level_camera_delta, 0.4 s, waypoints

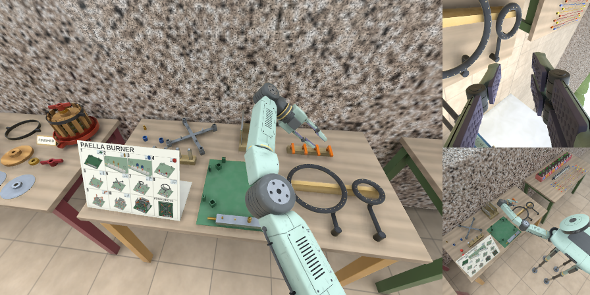R 330 509 523, 76 56 -32, 62 -77 14, 34. Base. Camera 785, -2 72 70, 100 3 0

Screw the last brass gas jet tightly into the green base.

R531605523486477568500 B500500500
